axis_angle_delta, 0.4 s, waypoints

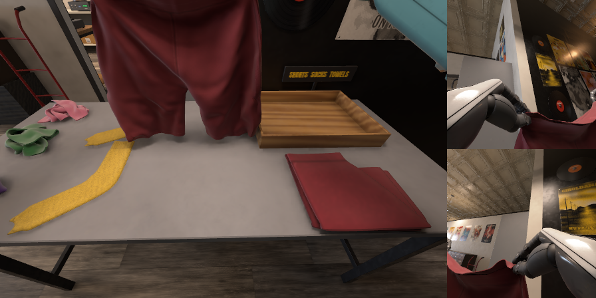R 709 -53 1310, 41 82 -40, 64 5 76, 0, tips 12 38 125, 22 48 125, 3 51 126. L 708 293 1311, 41 -82 -39, -64 5 -77, 0, tips 14 -36 124, 21 -48 125, 4 -48 126. Base. Head 0 43. Camera 187 0 1281, 73 0 -68, 0 -100 0

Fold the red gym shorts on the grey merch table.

right position: 6.0 0.0 -2.0; rotation: -0.22 -0.75 -0.62 13.0; thumb: 0.8 3.6 -1.8; index: -0.4 -2.2 -1.1; middle: 0.2 -1.1 -0.6
left position: 6.0 0.5 -2.0; rotation: 0.24 -0.76 0.60 12.8; thumb: 0.6 -3.4 -1.6; index: -0.3 2.1 -1.1; middle: 0.2 1.2 -0.7
base: 0.0 0.1 0.0
head: -0.2 0.0
